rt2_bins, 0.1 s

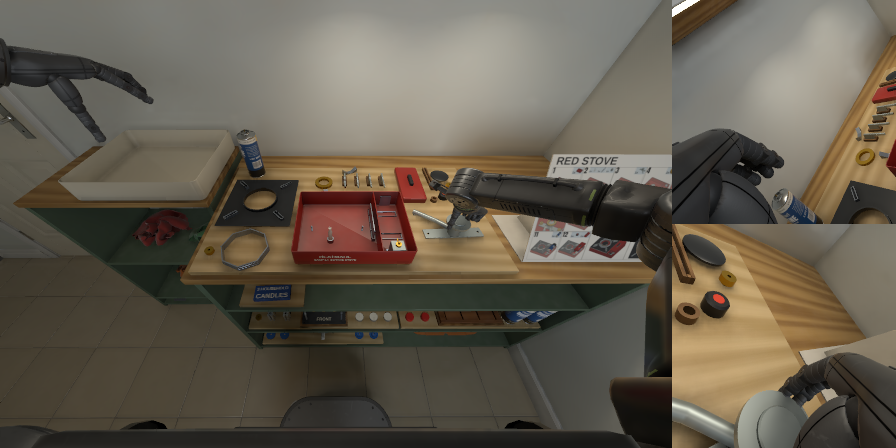R 583 -363 78, 0 0 -100, 53 -85 0, 61, tips 13 4 105, 20 77 106, 5 78 105, -8 34 49, -18 34 44. L 522 361 408, 26 -16 -95, -81 50 -31, 81, tips 13 10 103, 18 -89 104, 3 -90 105, -11 -90 102, -24 -88 86. Base. Head 0 48. Camera 133 0 568, 67 0 -74, 0 -100 0

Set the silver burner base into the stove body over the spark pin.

0 128 128 136 128 128 128 110 128 128 128 128 128 128 128 128 128 128 129 127 128 129 128 128 128 128 128 128 128 0 128 128 128 128 128 128 128 128 128 128 128 128 128 128 128 128 128 128 128 128
